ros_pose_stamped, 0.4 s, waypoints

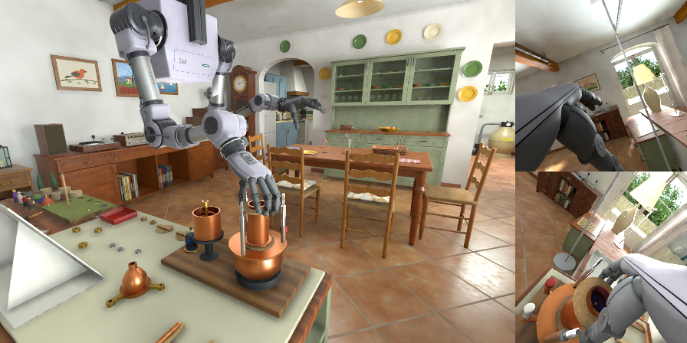R 524 -269 231, 1 -2 -100, 100 -9 1, 84, tips 15 -3 125, 25 95 125, 5 96 125, -15 90 121, -37 89 109. L 457 249 426, 66 -26 -71, -75 -13 -65, 96, tips 15 12 123, 26 -105 124, 5 -106 125, -16 -106 122, -40 -102 103. Base. Camera 836 -771 467, -51 83 -25, 85 52 -1
right_pose: {position: {x: 0.5244, y: -0.2689, z: 0.2312}, orientation: {x: 0.738, y: 0.675, z: -0.002, w: 0.011}}
right_gripper: {position: 0.0842}
right_thumb: {thumb_x: 0.0151, thumb_y: -0.0034, thumb_z: 0.1245}
right_index: {index_x: 0.0249, index_y: 0.0954, index_z: 0.1253}
right_middle: {middle_x: 0.0050, middle_y: 0.0960, middle_z: 0.1252}
right_ring: {ring_x: -0.0147, ring_y: 0.0902, ring_z: 0.1215}
right_little: {little_x: -0.0369, little_y: 0.0890, little_z: 0.1091}
left_pose: {position: {x: 0.4566, y: 0.2486, z: 0.4261}, orientation: {x: -0.663, y: 0.643, z: -0.354, w: 0.146}}
left_gripper: {position: 0.0960}
left_thumb: {thumb_x: 0.0150, thumb_y: 0.0120, thumb_z: 0.1231}
left_index: {index_x: 0.0259, index_y: -0.1054, index_z: 0.1244}
left_middle: {middle_x: 0.0050, middle_y: -0.1062, middle_z: 0.1253}
left_ring: {ring_x: -0.0161, ring_y: -0.1063, ring_z: 0.1217}
left_little: {little_x: -0.0397, little_y: -0.1020, little_z: 0.1032}
base: {forward: 0.0000, left: 0.0000, turn_left: 0.000}

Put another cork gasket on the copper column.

right_gripper: {position: 0.0960}
right_thumb: {thumb_x: 0.0151, thumb_y: -0.0097, thumb_z: 0.1235}
right_index: {index_x: 0.0250, index_y: 0.1014, index_z: 0.1253}
right_middle: {middle_x: 0.0050, middle_y: 0.1035, middle_z: 0.1252}
right_ring: {ring_x: -0.0158, ring_y: 0.1015, ring_z: 0.1215}
right_little: {little_x: -0.0385, little_y: 0.0985, little_z: 0.1050}
base: {forward: 0.0001, left: 0.0001, turn_left: 0.000}
